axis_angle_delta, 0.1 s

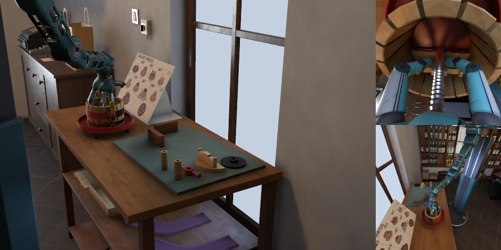R 550 127 101, -13 14 -98, -86 -51 5, 33, tips 0 -25 153, 22 12 152, -22 12 153. Base. Camera -836 -1065 678, 83 45 -34, 48 -88 0

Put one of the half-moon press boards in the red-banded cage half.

position: 0.0 0.0 0.0; gripper: 3.2; thumb: 0.0 0.0 0.0; index: 0.0 0.0 -0.1; middle: 0.0 0.0 -0.1
base: 0.0 0.0 0.0
